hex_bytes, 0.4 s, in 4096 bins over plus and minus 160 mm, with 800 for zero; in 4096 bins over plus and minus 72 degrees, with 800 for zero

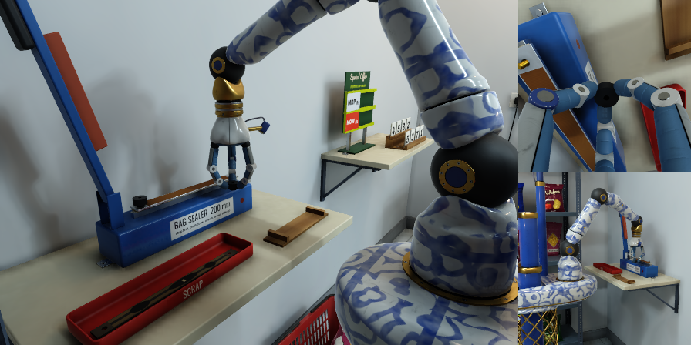R -64 240 733, 0 100 -1, 5 -1 -100, 21, tips 0 -17 146, 18 10 146, -16 9 146. Base. Camera 1194, 0 29 96, 100 1 0

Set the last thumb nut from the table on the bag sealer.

7B849C6217FD801622F5E8008277E77D97DA7D98337E77DA800800800
